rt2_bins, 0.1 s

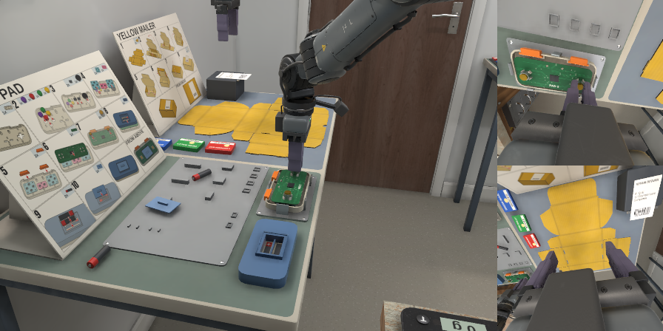R 370 -268 257, 0 0 -100, 0 -100 0, 94. L 106 120 50, 0 0 -100, -1 -100 0, 11. Base. Camera 9 964 470, 21 -87 -45, -97 -24 0

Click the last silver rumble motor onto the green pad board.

0 128 128 128 128 128 128 0 128 128 127 128 128 128 255 128 128 128
